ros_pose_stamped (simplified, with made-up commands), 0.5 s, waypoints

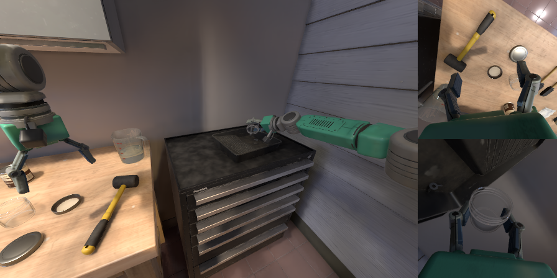R 858 -238 985, 78 52 -36, -12 68 72, 57. L 394 342 1044, 0 0 -100, -86 50 0, 100. Base. Head 0 26. Camera 136 -1 1258, 90 0 -44, 0 -100 0
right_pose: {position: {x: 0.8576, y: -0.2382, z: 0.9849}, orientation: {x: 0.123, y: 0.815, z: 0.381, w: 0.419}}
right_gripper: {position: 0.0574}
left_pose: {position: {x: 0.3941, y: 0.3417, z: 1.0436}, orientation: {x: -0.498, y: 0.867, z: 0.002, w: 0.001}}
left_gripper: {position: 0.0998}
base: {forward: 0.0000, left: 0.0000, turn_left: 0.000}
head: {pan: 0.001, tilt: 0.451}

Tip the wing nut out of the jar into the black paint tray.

right_pose: {position: {x: 0.8503, y: -0.2381, z: 0.9877}, orientation: {x: 0.167, y: 0.806, z: 0.406, w: 0.397}}
right_gripper: {position: 0.0479}
left_pose: {position: {x: 0.3939, y: 0.3417, z: 1.0437}, orientation: {x: -0.498, y: 0.867, z: 0.001, w: 0.001}}
